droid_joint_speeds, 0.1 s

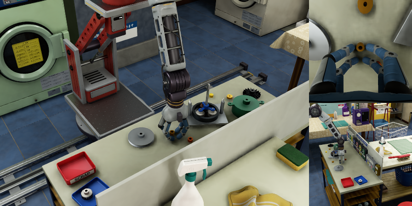R joints 13 78 73 0 29 -88, 801 -148 15, 0 0 -100, 27 96 0, 26, tips 18 -21 146, 18 21 147, -18 12 144, -18 -13 144. Torso joints 565. Base. Camera 1536 -772 911, -64 46 -61, 58 81 0

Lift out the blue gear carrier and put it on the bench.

[0.00, -0.02, 0.02, 0.00, 0.00, 0.00, 0.77, 0.000, 0.013, 0.000, 0.000, -0.009, 0.003, 0.000, 0.011, 0.005, 0.000, -0.010, 0.005, 0.000, 0.000, 0.000, 0.00]
